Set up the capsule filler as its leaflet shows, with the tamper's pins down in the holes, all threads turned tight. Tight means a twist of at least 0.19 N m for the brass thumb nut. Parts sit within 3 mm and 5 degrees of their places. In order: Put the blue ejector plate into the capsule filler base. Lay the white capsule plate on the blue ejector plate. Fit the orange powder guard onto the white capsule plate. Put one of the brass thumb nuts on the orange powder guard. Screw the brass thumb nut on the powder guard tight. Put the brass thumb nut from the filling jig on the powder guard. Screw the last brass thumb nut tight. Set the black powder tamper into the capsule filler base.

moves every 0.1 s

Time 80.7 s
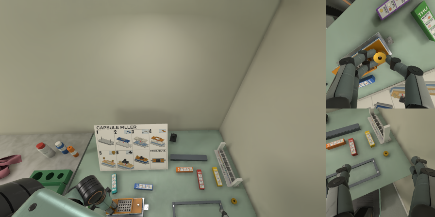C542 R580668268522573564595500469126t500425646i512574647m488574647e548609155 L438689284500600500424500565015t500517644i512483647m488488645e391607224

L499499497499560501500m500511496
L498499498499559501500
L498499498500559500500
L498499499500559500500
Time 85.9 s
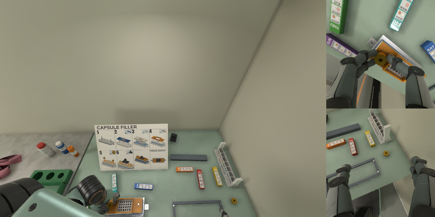C542 R580668268522573565595500469126t500425646i512574647m488574647e548609156 L438689284499600500582500557020t500521646i512485647m488484647e393608223

L502499499500547499500t500489496i500509497m500509497
L501499499500557500500t500489496i500510496m500510496
L501499499500559500500t500488495
L501499499500560500500
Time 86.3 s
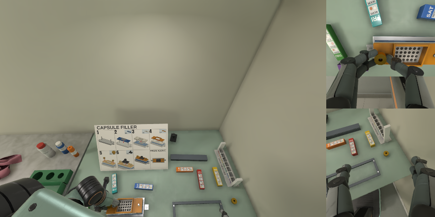C542 R580668268522573565595500469126t500425646i512574647m488574647e548609155 L438689284500600500599500489017t500519645i512486646m488485646e393608223

L501499498500560500500t500488496
L500499498500559500500
L500499498500559500500t500489496
L499499498500558501500t500487495i500512496m500511496
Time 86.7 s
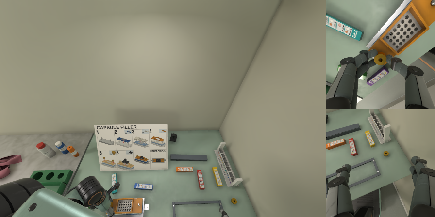C542 R580668268522573565595500469126t500425646i512574647m488574647e548609155 L438689284501600500558500419016t500519645i512485646m488485646e392607223

L499499498500558501500t500485494i500513495m500513495
L499499498500558500500t500483493i500514494m500514495
L498499499500559500500
L498499499500560500500m500514494
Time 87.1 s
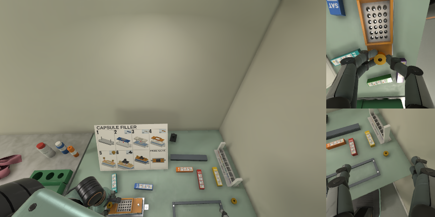C542 R580668268522573565595500469126t500425646i512574647m488574647e548609155 L438689283501600500480500402016t500518645i512485646m488485646e392607223

L498499500500559501500
L498499500500559501500
L498499500500559501500
L498499501500558500500
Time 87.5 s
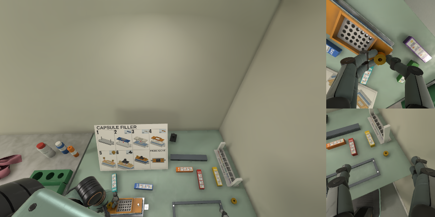C542 R580668268522573565595500469126t500425646i512574647m488574647e548609155 L438689284500600500414500448016t500518645i512485646m488485646e391607223

L498499501500559500500
L498499501500559501500
L499499502500559501500
L499499502500559501500
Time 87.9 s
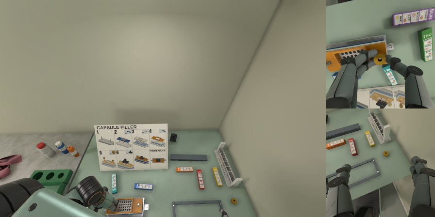C542 R580668268522573565595500469126t500425646i512574647m488574647e548609155 L438689284500600500404500528016t500517645i512485646m488485646e392607224

L499499502500559500500
L500499502500558500500
L500499502500558500500
L500499501500559500500
